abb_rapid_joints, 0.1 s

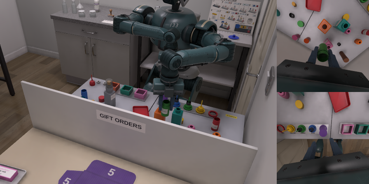R joints 101 -16 -87 83 -79 91 68, 310 173 171, 0 0 -100, 51 -86 0, 45. L joints 106 41 -100 59 -80 97 -121, 578 342 204, 0 0 -100, -65 76 0, 31. Torso joints 396. Base. Camera 1256 750 795, -64 -52 -56, -64 76 3
T_ROB_R: MoveAbsJ [101.2,-15.5,-87.1,82.9,-79.1,91.2,68.3], vmax, fine, tool0;
T_ROB_R: g_MoveTo 44.6;
T_ROB_L: MoveAbsJ [105.5,40.7,-99.6,59.4,-80.1,96.6,-121.1], vmax, fine, tool0;
T_ROB_L: g_MoveTo 31.4;
Set_torso [396.3];
Set_base [0.0,0.0,0.0];

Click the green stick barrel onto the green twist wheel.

T_ROB_R: MoveAbsJ [101.2,-15.4,-87.1,83.2,-79.1,91.1,68.4], vmax, fine, tool0;
T_ROB_L: MoveAbsJ [105.6,40.7,-99.6,59.6,-80.2,96.6,-121.0], vmax, fine, tool0;
T_ROB_L: g_MoveTo 21.2;
Set_base [2.6,-23.4,4.2];
